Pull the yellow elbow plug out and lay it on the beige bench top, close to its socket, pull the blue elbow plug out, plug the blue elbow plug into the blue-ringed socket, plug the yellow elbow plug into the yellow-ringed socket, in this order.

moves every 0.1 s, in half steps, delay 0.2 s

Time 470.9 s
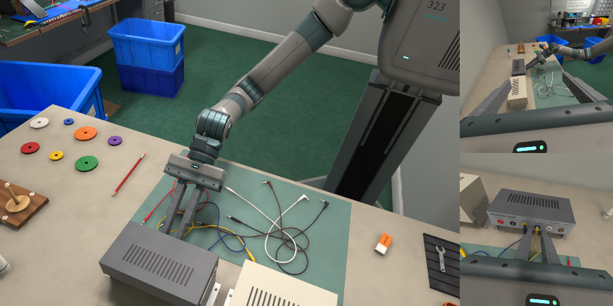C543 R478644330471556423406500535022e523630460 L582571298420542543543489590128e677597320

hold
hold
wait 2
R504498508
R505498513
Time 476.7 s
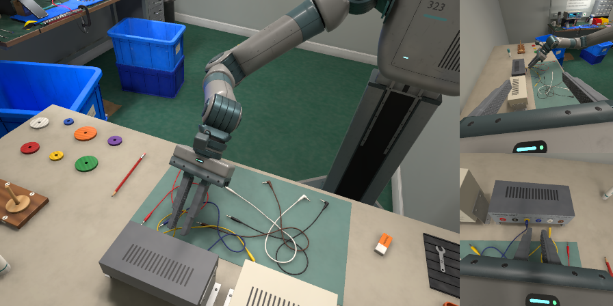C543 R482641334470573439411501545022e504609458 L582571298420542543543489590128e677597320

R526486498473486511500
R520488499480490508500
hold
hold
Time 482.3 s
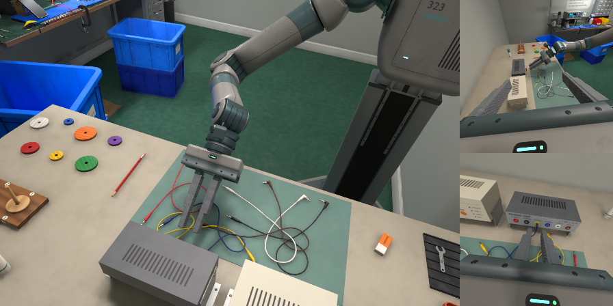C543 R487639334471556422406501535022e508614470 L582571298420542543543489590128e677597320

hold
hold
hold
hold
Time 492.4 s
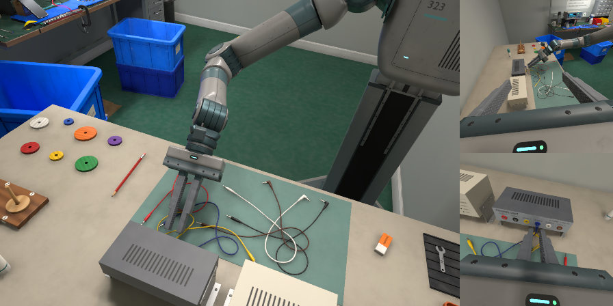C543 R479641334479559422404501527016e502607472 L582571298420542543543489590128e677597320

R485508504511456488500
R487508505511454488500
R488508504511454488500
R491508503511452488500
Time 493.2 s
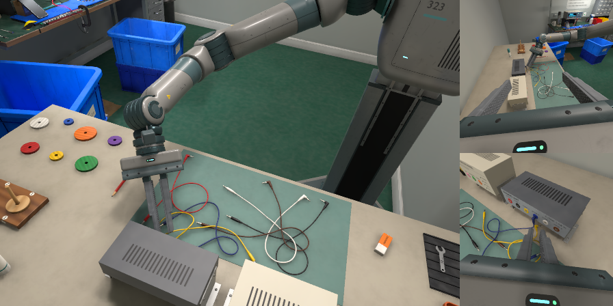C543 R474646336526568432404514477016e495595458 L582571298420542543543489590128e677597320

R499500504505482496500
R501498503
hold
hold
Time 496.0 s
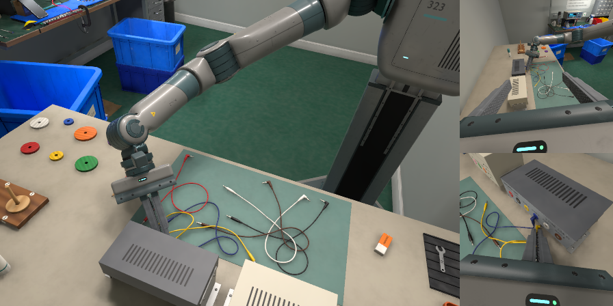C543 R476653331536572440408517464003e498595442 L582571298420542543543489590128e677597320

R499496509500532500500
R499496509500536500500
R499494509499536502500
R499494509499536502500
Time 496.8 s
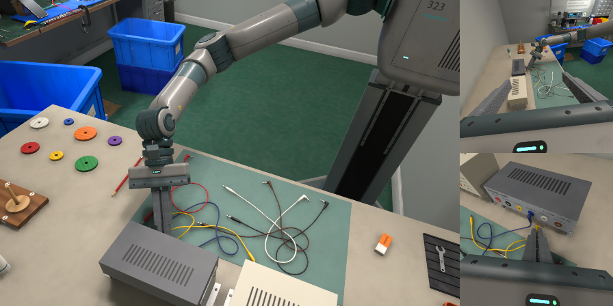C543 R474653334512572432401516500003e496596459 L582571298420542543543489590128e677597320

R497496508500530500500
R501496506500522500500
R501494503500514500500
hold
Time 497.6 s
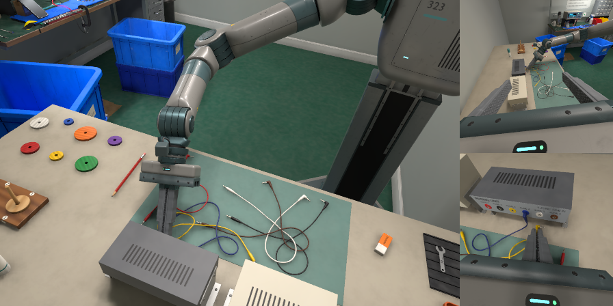C543 R473653335496572430404516523003e496596465 L582571298420542543543489590128e677597320

hold
hold
hold
hold
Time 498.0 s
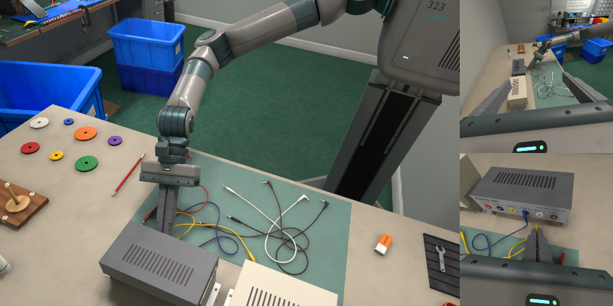C543 R473653335496572430404516523003e496596465 L582571298420542543543489590128e677597320

hold
hold
hold
hold
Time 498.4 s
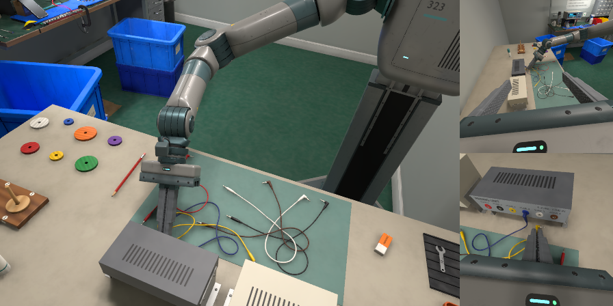C543 R473653335496572430404516523003e496596465 L582571298420542543543489590128e677597320

R503500502
R503500502500500500510
hold
hold
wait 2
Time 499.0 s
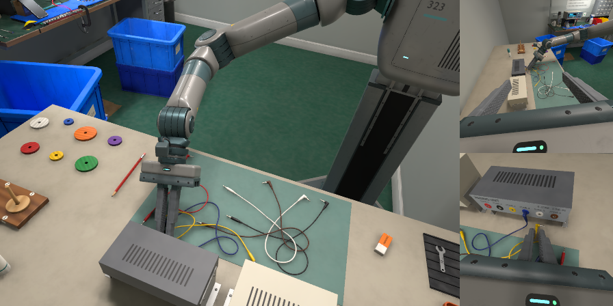C543 R473653335496572430404517523013e496596465 L582571298420542543543489590128e677597320

R503498499508498498500
R503498499519496496500
R502498497531494494500
R502498497540492491500
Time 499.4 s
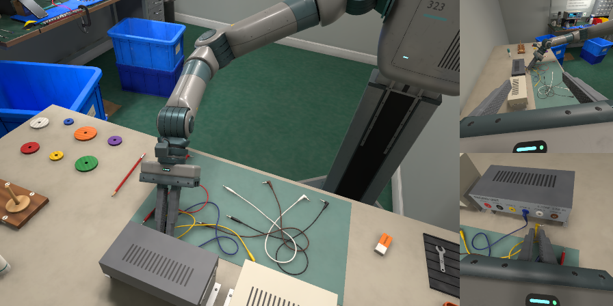C543 R473653335496572431404517523013e496596464 L582571298420542543543489590128e677597320

R502500497544490489500
R502498497547490489500
R502498497548490490500
R503498495548490490500
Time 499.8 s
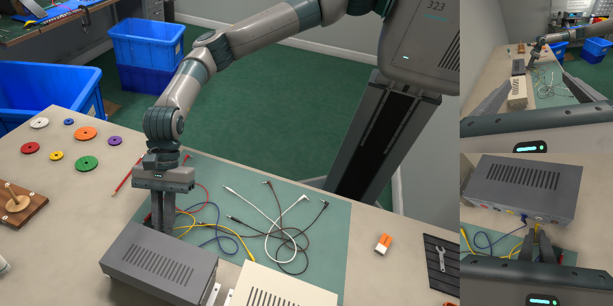C543 R473654334504586449404517522013e495592453 L582571298420542543543489590128e677597320

R503498495543492491500
R502496497535494492500
R503496499522496496500
hold
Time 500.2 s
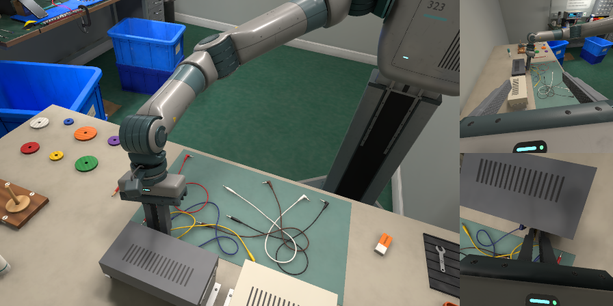C543 R473655333512596473404518521013e497586432 L582571298420542543543489590128e677597320

hold
R502496504502500501487
R502496501
hold
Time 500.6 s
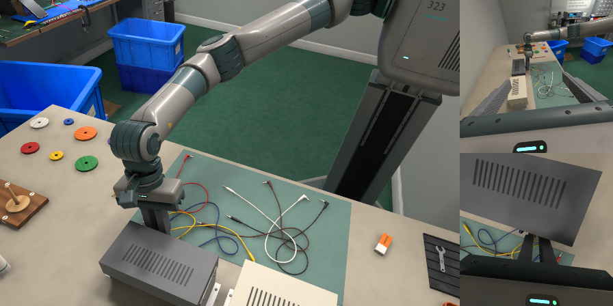C543 R473654333514597480404518521013e500583424 L582571298420542543543489590128e677597320

hold
hold
hold
R505494506499494502500
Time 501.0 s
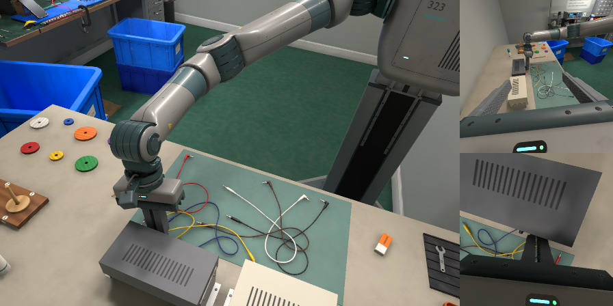C543 R473654333514597481404517521005e500583424 L582571298420542543543489590128e677597320

R506492512501488503500
R509486518503480507500
R511482522504472508500
R515478525506466509500
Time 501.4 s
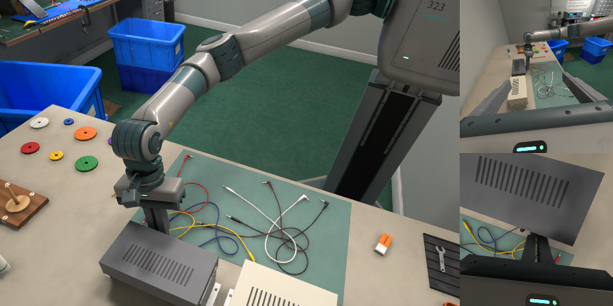C543 R473654334513597481403516517005e500583425 L582571298420542543543489590128e677597320

R515478527507462507500
R513478526507462507500
R515478525507462507500
R516480516508460510500
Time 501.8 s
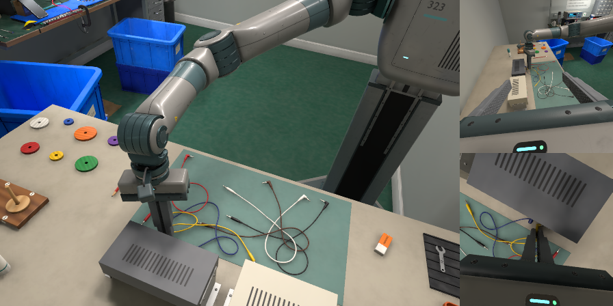C543 R475651337511598486401512501005e498581427 L582571298420542543543489590128e677597320

R516478509508456510500
R516480501508456510500
R517480500508454510500
R516480499508454510500
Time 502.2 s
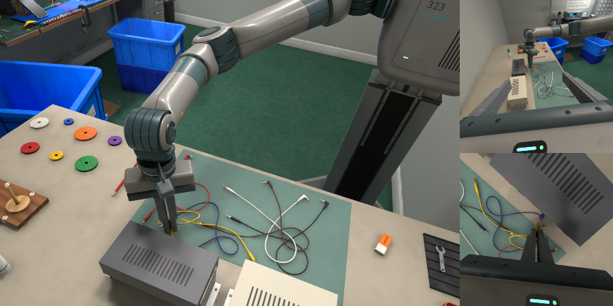C543 R477648340508599493403506475005e497579427 L582571298420542543543489590128e677597320

R516480499509454511500
R514480497509456511500
R516480499506456512500
R514478497506456512500
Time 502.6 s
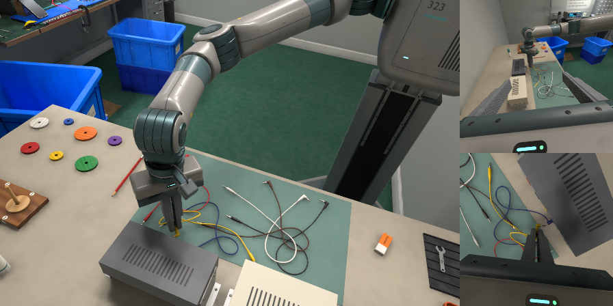C543 R479645340503600499413503451005e498577424 L582571298420542543543489590128e677597320

R516480499508454510500
R515480496508454510500
R515480496508454510500
R511480491508456510500
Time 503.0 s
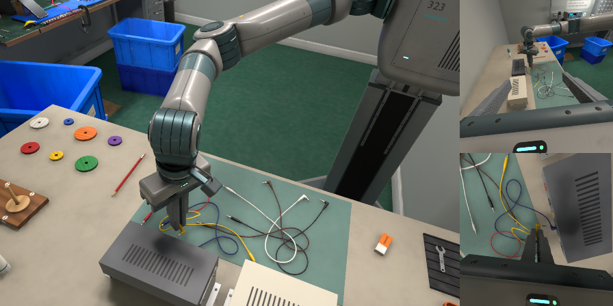C543 R481642339497600503428500430005e498574422 L582571298420542543543489590128e677597320

R507482486508458510500
R505484479508462510500
R501486474506464509500
R501490477504470508500
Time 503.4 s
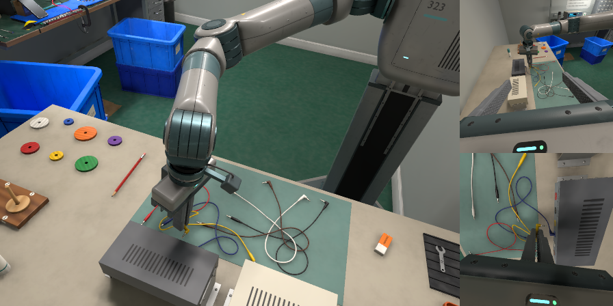C543 R483640338490599506446500416005e499572419 L582571298420542543543489590128e677597320

R501492481503476507500
R500494490
hold
hold
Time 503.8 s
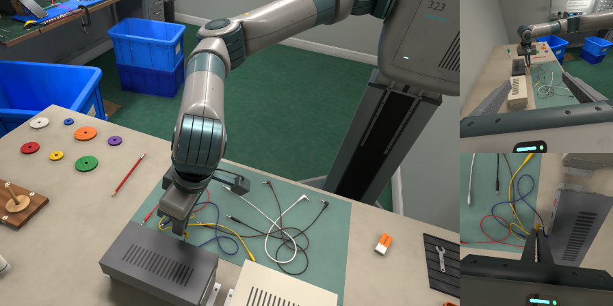C543 R483638333484599506463500407005e500570415 L582571298420542543543489590128e677597320

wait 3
R502498501500502500500
R502498501503504499500
hold
R502496501503504499500
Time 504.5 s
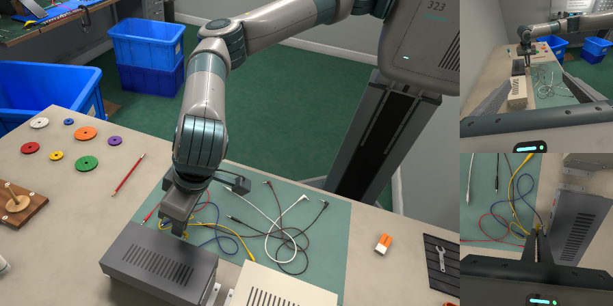C543 R482638333484598506464500407005e501570414 L582571298420542543543489590128e677597320

R502498501503504499500
R502498501503504499500
R502498501503504499500
hold
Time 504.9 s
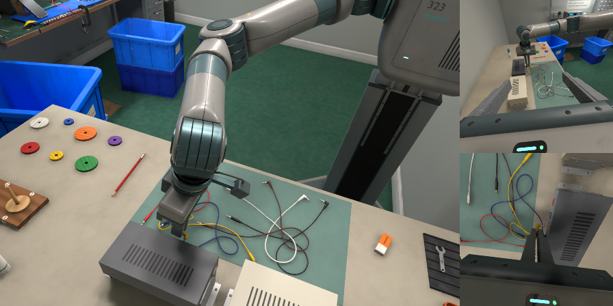C543 R482638333484598508462502407005e502570412 L582571298420542543543489590128e677597320

R502496501500504500500
R502498501501504498500
R502498501503504499500
R502498501503504499500
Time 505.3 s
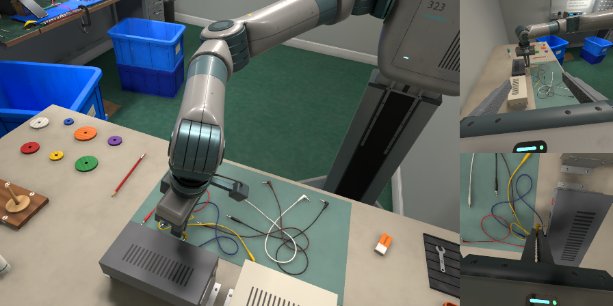C543 R482638332485598510460503408005e502569411 L582571298420542543543489590128e677597320

R502496501503504499500
R502496501
R501496498500504500500
R501498496
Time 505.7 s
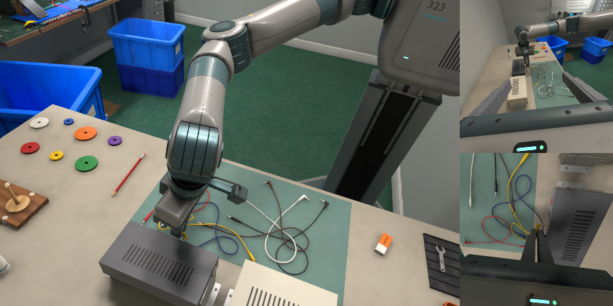C543 R482638332486598512458505409005e503569410 L582571298420542543543489590128e677597320

R498498492500502500500
R498498489
R498496489
R498496489
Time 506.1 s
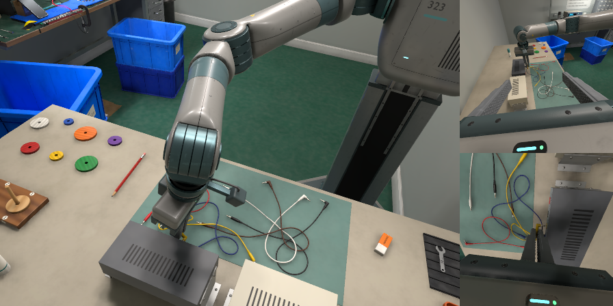C543 R482638332486598512456505410005e504569408 L582571298420542543543489590128e677597320

R496496488
hold
hold
R502498501499500502500
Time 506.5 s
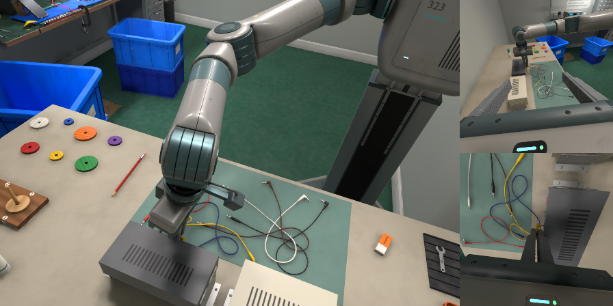C543 R481638330487598513457506410005e506568405 L582571298420542543543489590128e677597320

hold
hold
hold
hold
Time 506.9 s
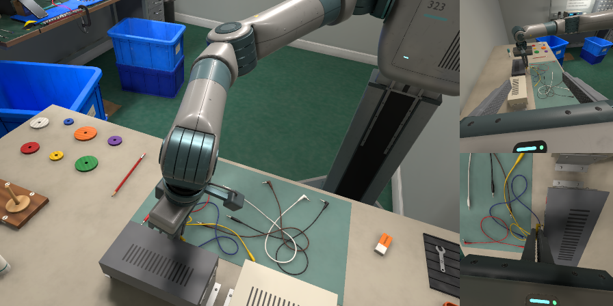C543 R481638330487598513457506410005e506568405 L582571298420542543543489590128e677597320

hold
R503498502499500502510
R505496503499500502505
R501494498
R503492499
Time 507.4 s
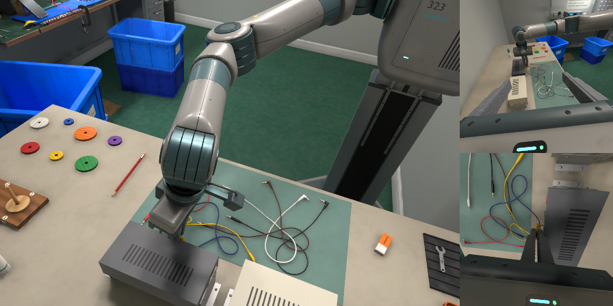C543 R481638331487598514457507410013e506568406 L582571298420542543543489590128e677597320

R506478499
R507464497
R508454496
R509460497497500501490
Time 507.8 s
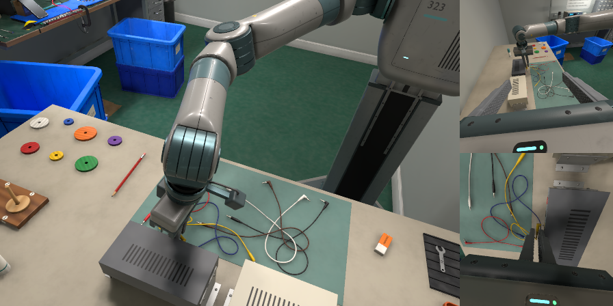C543 R481638330486598513457506410010e505568406 L582571298420542543543489590128e677597320

R518484505497496501500
R526512515493490503500
R530540523492486502500
R527552524491486503500
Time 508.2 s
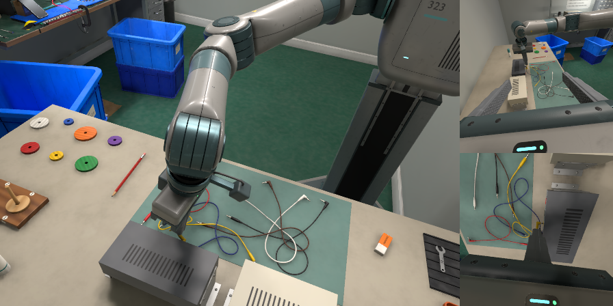C543 R483632330486598512457505410000e504566407 L582571298420542543543489590128e677597320

R515550513494490501500
R506540499
R496524488498498499500
R495510479
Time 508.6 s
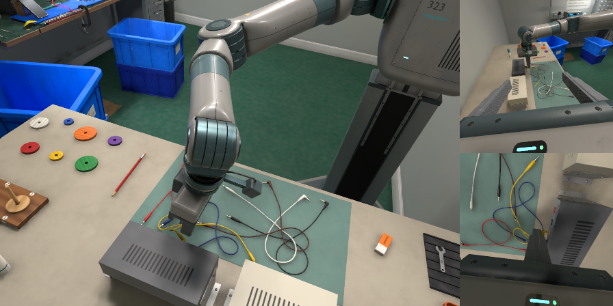C543 R487639333483598506464500407000e501571414 L582571298420542543543489590128e677597320

R493502478
R491498474
R491500474
R493500475
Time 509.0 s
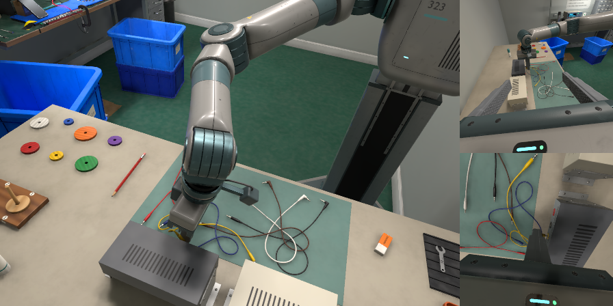C543 R486642331484599507464501407000e503572412 L582571299420542543543489590128e677597320

hold
R496500488
R500500500
R505500511
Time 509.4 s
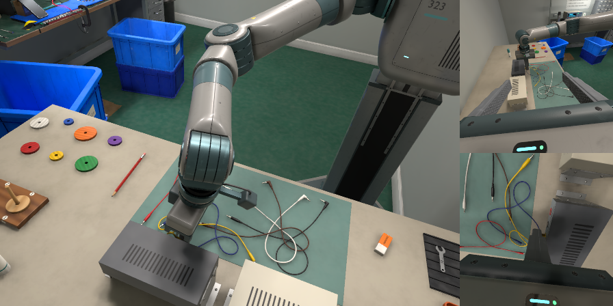C543 R486642330485599508464502407000e505571409 L582571299420542543543489590128e677596320

R505500513
hold
hold
hold
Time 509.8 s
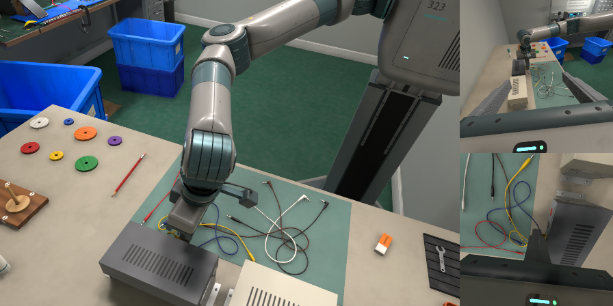C543 R486643330484599506465500406000e503572411 L582571298420542543543489590128e677596320

hold
hold
hold
hold
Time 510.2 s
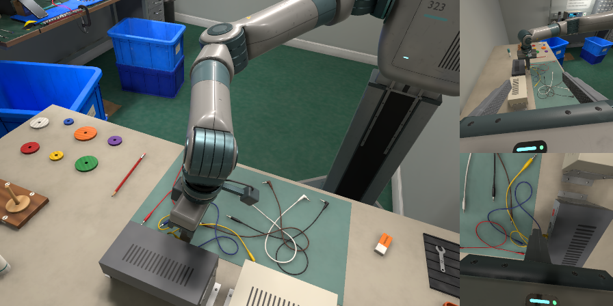C543 R486643331484599506465499406000e502572413 L582571298420542543543489590128e677597320

R501498503
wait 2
R505496513
R510492524
R517474539
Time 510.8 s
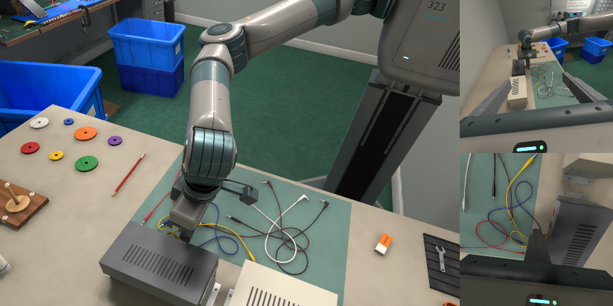C543 R486643331484599506465500406000e502572413 L582571298420542543543489590128e677597320

R519452547500500500522
R519426550
R519408547
R518402541
